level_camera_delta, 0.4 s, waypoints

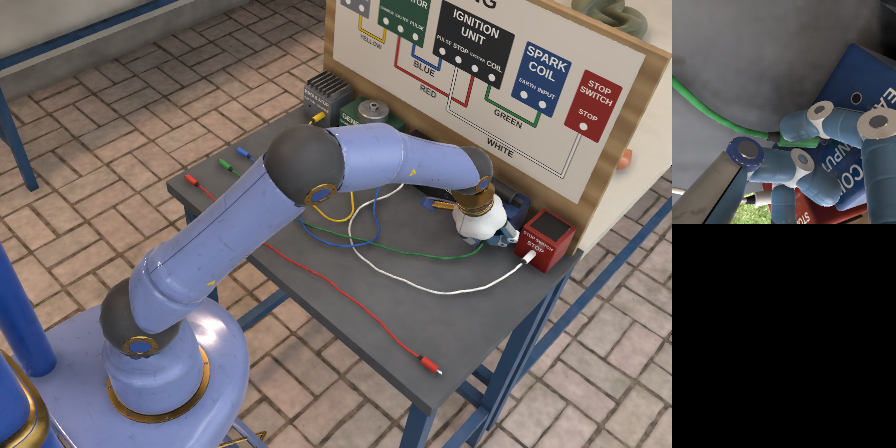R 324 890 800, 35 90 25, 71 -43 56, 19, tips 0 28 103, 11 0 131, -11 6 133. Base. Camera 910, 4 73 68, 100 -5 0

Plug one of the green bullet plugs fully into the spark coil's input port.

R500494504511500489485t500500500i493501497m506500497 B500500500
